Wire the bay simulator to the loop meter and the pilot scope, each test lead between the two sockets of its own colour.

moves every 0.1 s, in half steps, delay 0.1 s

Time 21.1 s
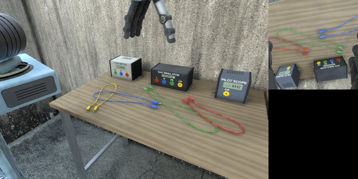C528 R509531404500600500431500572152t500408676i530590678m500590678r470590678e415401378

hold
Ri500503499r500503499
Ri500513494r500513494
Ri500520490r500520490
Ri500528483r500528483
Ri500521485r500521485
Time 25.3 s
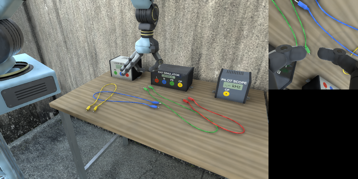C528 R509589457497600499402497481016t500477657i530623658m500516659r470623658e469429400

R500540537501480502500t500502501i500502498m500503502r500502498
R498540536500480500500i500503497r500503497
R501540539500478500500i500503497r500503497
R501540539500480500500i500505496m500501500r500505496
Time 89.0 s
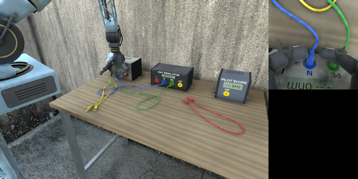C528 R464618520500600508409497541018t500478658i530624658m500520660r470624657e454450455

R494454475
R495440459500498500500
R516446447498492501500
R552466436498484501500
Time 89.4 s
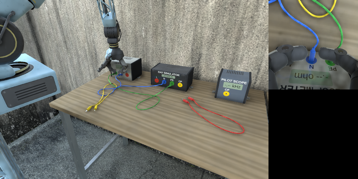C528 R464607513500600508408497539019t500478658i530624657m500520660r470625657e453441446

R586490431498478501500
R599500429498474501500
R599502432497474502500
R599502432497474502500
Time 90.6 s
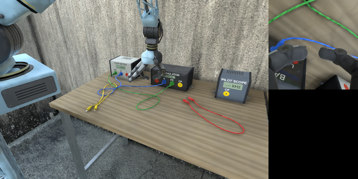C528 R519607474496600503401496489019t500478658i530624657m500520660r470625657e488449406

R598502434497476500500
R598502434499476498500
R597502433499474498500
R599504432499474498500
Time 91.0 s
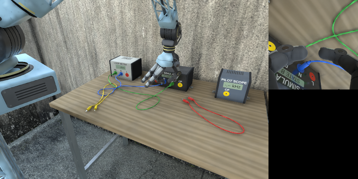C528 R539607461495600501404496472019t500478658i530624657m500520660r470625657e496456393

R599504432497476500500
R598504434497476500500
R593510438499476498500
R586522441499478498500
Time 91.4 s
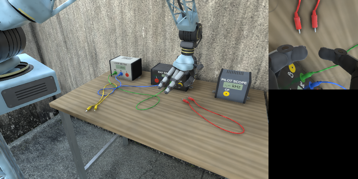C528 R559608447495600499411495455019t500478658i530624657m500520660r470625657e502465382

R562538456499484498500
R532546479
R508540497
hold
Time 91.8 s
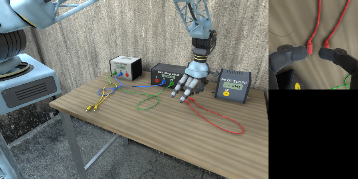C528 R570616440495600498415495447019t500478658i530624657m500520660r470625657e507475377

R498504501
hold
hold
hold
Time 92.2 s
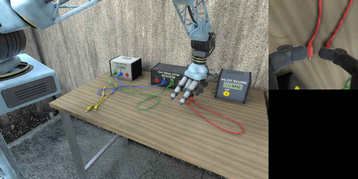C528 R570617440496600498415495447019t500478658i530624657m500520660r470625657e507476378

hold
R501518502500496500500t500501500
R503536505499494498500t500503499i500499501m500496499r500498501
R503544505t500502500i500500499m500499500r500500499
R505534504502498499500m500499500r500500499
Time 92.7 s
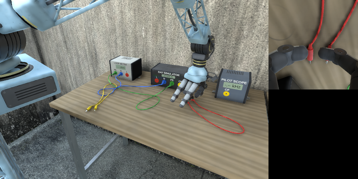C528 R570623441496600497417495445015t500479658i530623658m500518659r470623658e509480380

R502526499502498499500t500503499i500499501m500496499r500498502
R500522497t500501500i500503497m500500501r500501500
R500514500i500505496
Rt500499501
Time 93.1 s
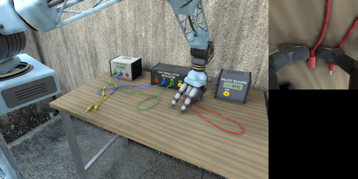C528 R571626441497600498417496444011t500481657i530621660m500516659r470624658e510483380

Rt500500501m500500501
Rt500503501m500496501
hold
Rt500503501m500496500
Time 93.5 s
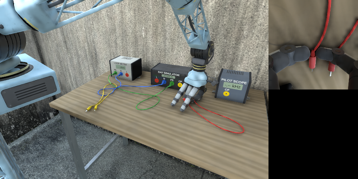C528 R571626441497600498417496444008t500483657i530625657m500514660r470625657e510483380

Rt500503501m500495500
Rt500503501
Rt500498501m500495500
Rt500500501i500499501m500498499
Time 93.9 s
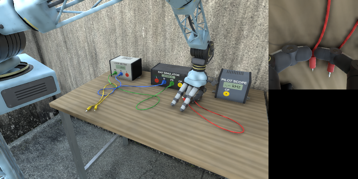C528 R571626441497600498417496444002t500485657i530625657m500511660r470625657e510483380

Rt500502499i500496504m500495497r500497503
Rt500504498i500493506m500493496r500492507
R497506500i500491507r500491508
R497498500t500504499i500490508r500491507
